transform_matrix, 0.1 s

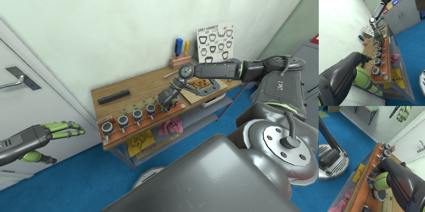R 360 -244 79, -2 0 -100, 2 100 0, 0, tips 15 36 124, 16 57 125, 7 45 63, -10 42 56, -22 42 51. L 334 170 197, 10 -29 -95, -33 89 -31, 96, tips 15 12 123, 21 -106 124, 4 -106 125, -13 -107 122, -28 -104 102. Base. Head -30 52. Camera 85 -38 553, 53 -31 -79, -50 -87 0
right matrix: -0.999 0.022 -0.023 0.360 0.022 1.000 -0.003 -0.244 0.023 -0.004 -1.000 0.079; gripper: 0.000; thumb: 0.015 0.036 0.124; index: 0.016 0.057 0.125; middle: 0.007 0.045 0.063; ring: -0.010 0.042 0.056; little: -0.022 0.042 0.051
left matrix: -0.939 -0.330 0.097 0.334 -0.344 0.893 -0.291 0.170 0.010 -0.307 -0.952 0.197; gripper: 0.096; thumb: 0.015 0.012 0.123; index: 0.021 -0.106 0.124; middle: 0.004 -0.106 0.125; ring: -0.013 -0.107 0.122; little: -0.028 -0.104 0.102
base: 0.000 0.000 0.000
head: -0.524 0.909

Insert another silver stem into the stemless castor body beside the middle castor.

right matrix: -0.999 0.021 -0.025 0.354 0.022 1.000 -0.002 -0.243 0.025 -0.003 -1.000 0.051; thumb: 0.016 0.047 0.120; index: 0.018 0.047 0.122; middle: 0.007 0.045 0.062; ring: -0.010 0.043 0.056; little: -0.021 0.042 0.051
left matrix: -0.939 -0.331 0.095 0.334 -0.344 0.893 -0.291 0.170 0.011 -0.306 -0.952 0.197
